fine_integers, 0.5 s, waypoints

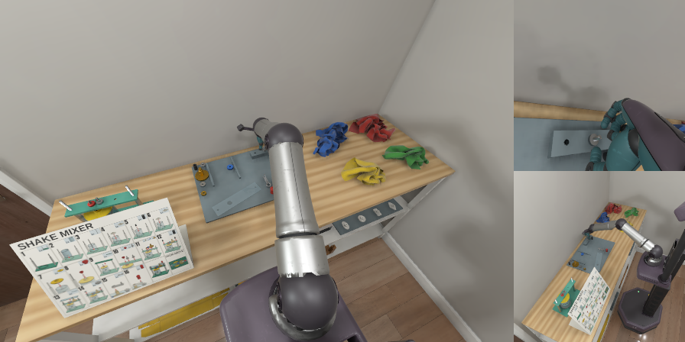R 782 -212 82, -1 0 -100, 85 -52 0, 19, tips 17 23 106, 17 70 108, 6 44 74, -10 40 66, -22 39 59. Base. Camera 17 123 833, 61 -24 -75, -37 -93 0
78247,-21188,8185,27390,15383,-125,1890,1692,2304,10649,1681,7035,10771,619,4354,7416,-962,3989,6592,-2151,3891,5911,0,0,0

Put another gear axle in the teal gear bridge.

78681,-23601,7592,27543,15021,-57,1870,1686,2306,10632,1675,7040,10766,620,4355,7426,-975,4015,6547,-2115,3938,5880,0,-3,0
